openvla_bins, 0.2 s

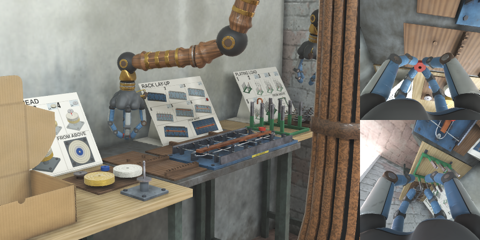R 576 -187 2431, -10 89 45, -43 -44 79, 44, tips 0 -32 179, 31 0 178, 0 31 178, -31 0 178. L -209 58 2087, -4 97 22, 99 1 17, 23, tips 0 22 176, 22 1 176, 1 -21 175, -21 -1 176. Base. Camera 1353, 0 -98 -19

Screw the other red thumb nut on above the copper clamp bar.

104 150 117 124 113 122 57 128 128 128 128 128 128 128 128 128 128 128 128 152 121 128 136 100 131 11 128 128 128 128 128 128 128 128 128 128 128 128 128 128 128
